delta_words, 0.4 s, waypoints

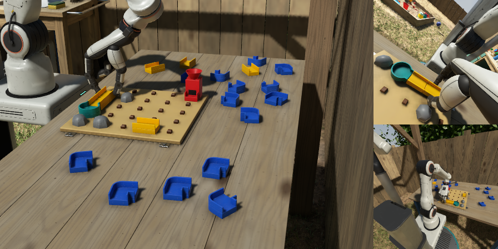R -249 504 1362, 1 100 -1, -97 1 25, 23, tips 22 36 176, 21 96 178, 9 64 89, -15 61 80, -31 59 72. Base. Camera 545, 0 42 91, 100 1 0

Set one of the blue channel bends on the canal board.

R up 2 near 1 open 4t500497500i500503500m500499508r501496505l501496504 B500500500
